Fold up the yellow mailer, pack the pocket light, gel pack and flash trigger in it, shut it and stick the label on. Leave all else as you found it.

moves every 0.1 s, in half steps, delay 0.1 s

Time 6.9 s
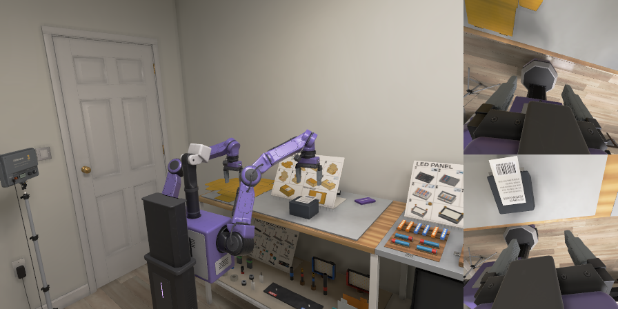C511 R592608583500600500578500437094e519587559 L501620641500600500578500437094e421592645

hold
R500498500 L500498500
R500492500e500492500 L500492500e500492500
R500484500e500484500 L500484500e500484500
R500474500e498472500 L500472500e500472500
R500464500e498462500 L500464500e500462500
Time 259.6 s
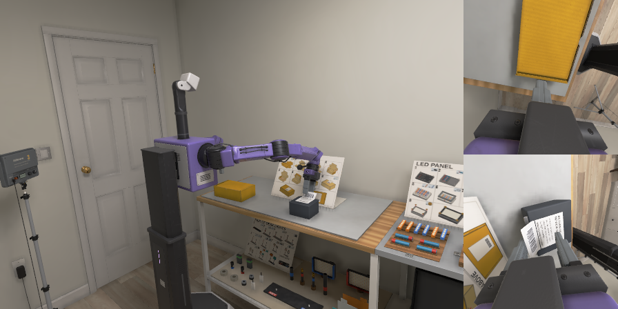C511 R601635621475593473437463432055e556563580 L481625722511599491434500425000e393571744

R510506510
R506506504500500500484
hold
R500502500
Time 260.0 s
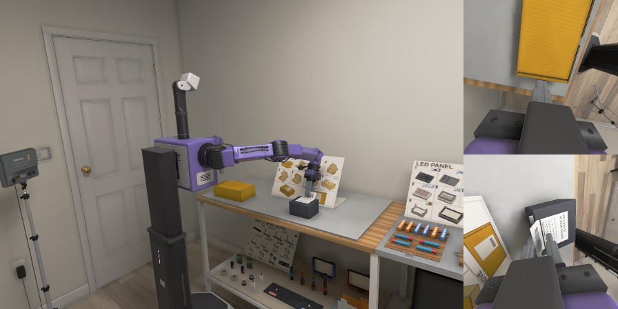C511 R602636623475593473437463432024e556564583 L481625722511599491434500425000e393571744

R498502500
R498502500500500500476
hold
hold
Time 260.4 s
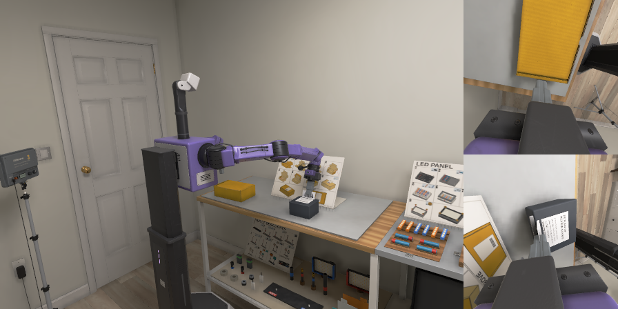C511 R602637623475593473437463432000e556564583 L481625722511599491434500425000e393571744

hold
hold
hold
R498488498
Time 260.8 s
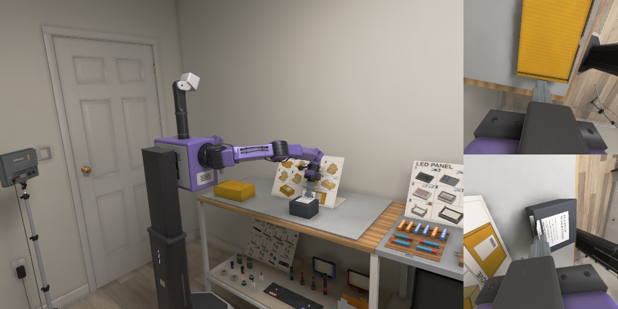C511 R602637623475593473437463432000e556564583 L481625722511599491434500425000e393571744

R496476496
R492462490
R487454484
R485442483
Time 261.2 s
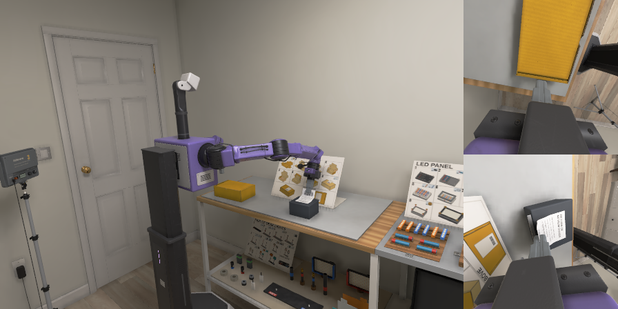C511 R602633622475593473437463432000e556563582 L481625722510599491434500425000e393571744

R483428485e497470464
R485410487e495464468
R486396495500496502500e491460474
R471402517508476502500e491464474
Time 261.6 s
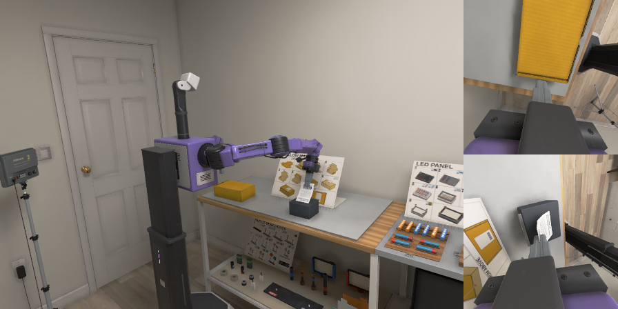C511 R599622619475593473437463432000e555558576 L481625722510599491434500425000e393571744

R452420544518452503500
R433442565524432503500
R423458573528422503500
R419470575530418501500e497502476
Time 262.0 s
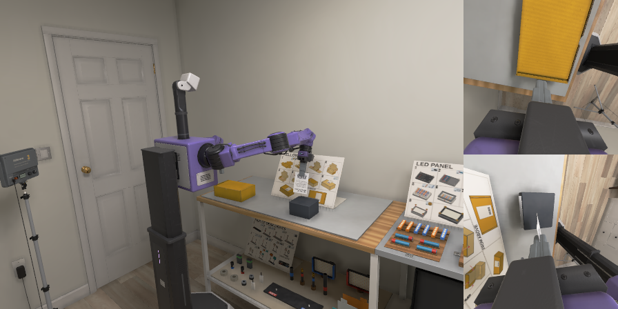C511 R592609626481595476456470415000e554553572 L481625722510599491434500425000e393571744

R419478577530418499500e499510482
R417488577530416497500e502514488
R417494575528416495500e502514494
R415500575526416491500e502514496
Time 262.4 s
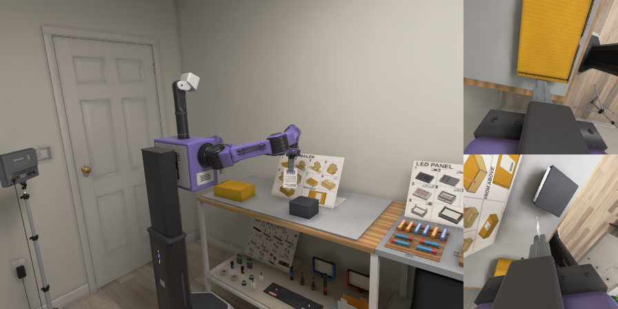C511 R579606638491598485499485401000e554553568 L481625722511599491434500425000e393571744

R415504575526416489500e504520504
R415506573523416485500
R413510574523416483500
R413512574521416481500
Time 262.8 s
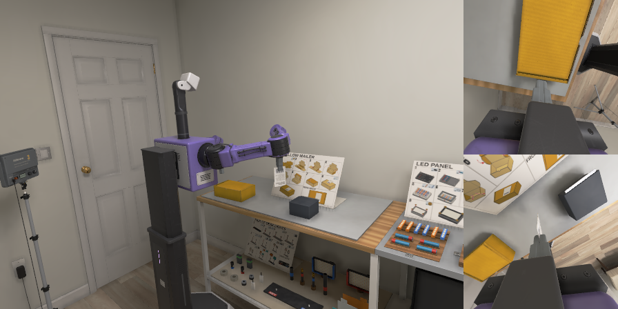C511 R566606650502600496543496410000e554556569 L481625722511599491434500425000e393571744

R411512574519418479500
R411512574517418475500e507520530
R411512572515418471500
R411512572513418469500
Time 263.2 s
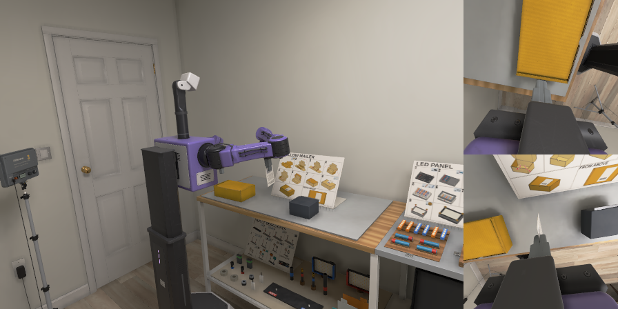C511 R551609663514598512581495442000e555559574 L481625722511599491434500425000e393571744

R411512572511420468500
R411512572509420464500e503514564
R409510572508422460500e501518570
R409510570506424458500
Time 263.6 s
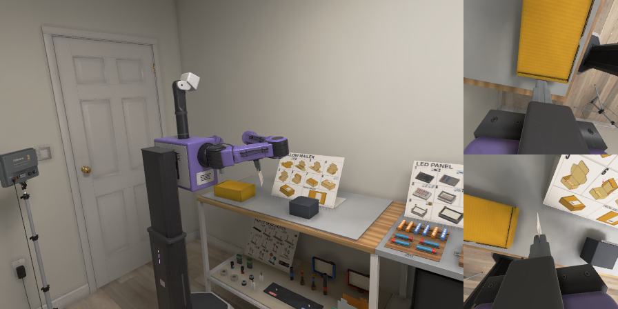C511 R539610673524594523595482476000e556560581 L481625722510599491434500425000e393571744

R409508570504426454500
R411510570502428452500e486506593
R411510570502428448500e478510599
R411512572500432444500e472512605
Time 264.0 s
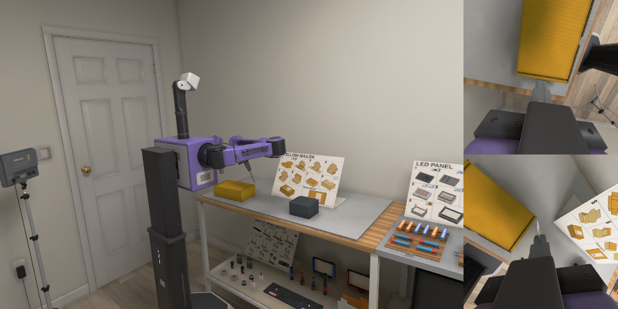C511 R524612684534586537590458515000e555561594 L481625722510599491434500425000e393571744

R411512572500434442500e460504610
R411516570498438438500e454504612
R415518565498444438500e446504608
R438512549500460454500
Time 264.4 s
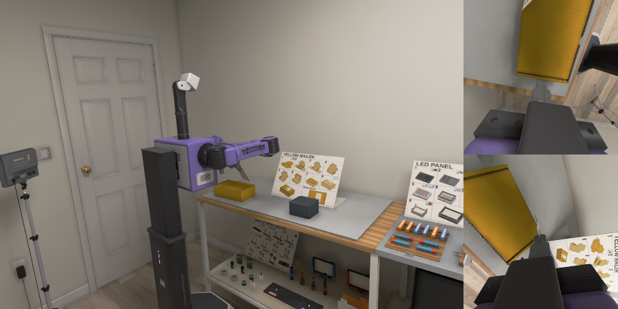C511 R510614696544574550561434543000e550562611 L481625722510599491434500425000e393571744

R465508527501478472500
hold
hold
R502500498
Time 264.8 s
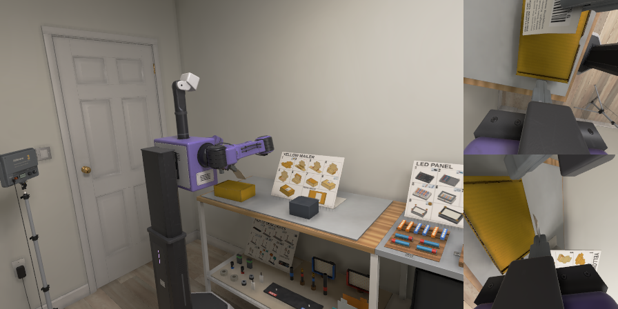C511 R504616701549567556543426551000e544563621 L481625722511599491434500425000e393571744

hold
R498512498
R498532498
R496548494
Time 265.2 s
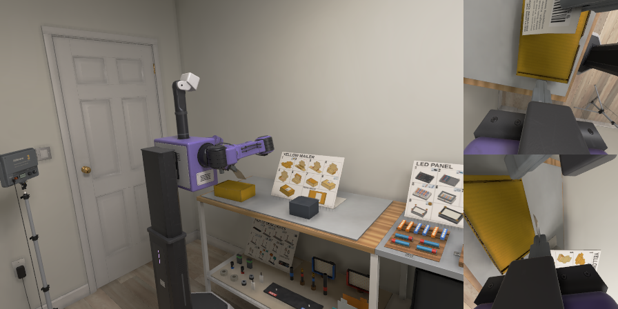C511 R504616701549567556543425551000e544563621 L481625722511599491434500425000e393571744

R494550490e498528506
R489548486e498528504
R483546481e496526506
R481550477e496526506 L520506489
